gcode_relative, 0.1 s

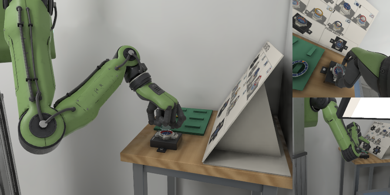R 377 -329 45, 7 1 -100, 58 -82 3, 17, tips 17 25 106, 18 68 108, 6 44 65, -10 42 57. Base. Camera 58 -939 331, 38 89 -27, 92 -40 -3

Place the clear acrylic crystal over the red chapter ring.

G91 G1 X-0.1 Y-0.2 Z-0.9 A0.2 B0.2 C0.0 S1.1
